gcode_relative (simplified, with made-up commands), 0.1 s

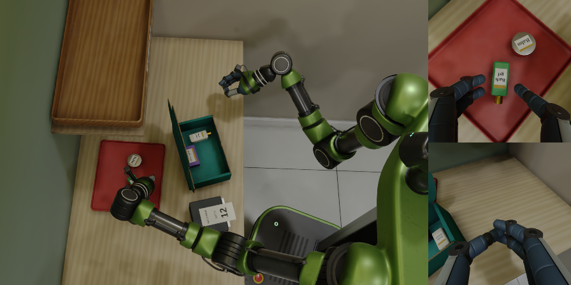R 561 -358 972, 74 0 -67, 0 -100 0, 0, tips 0 -1 139, 12 -1 143, -12 -1 143. L 711 84 900, 33 -23 -91, -57 -82 0, 47, tips 0 33 146, 12 -31 146, -12 -31 147. Base. Camera 389 442 2468, 8 -36 -93, -93 -35 6

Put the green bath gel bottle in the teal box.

T1 G91 G1 X0.0 Y0.0 Z0.0 A0.0 B0.0 C0.0 S0.1
T1 M100 (thumb) 0.0 -5.4 3.3
T1 M100 (index) 0.0 5.6 2.4
T1 M100 (middle) 0.0 5.6 2.4
T2 G91 G1 X2.0 Y-1.1 Z-6.1 A0.0 B0.0 C0.0 S47.5
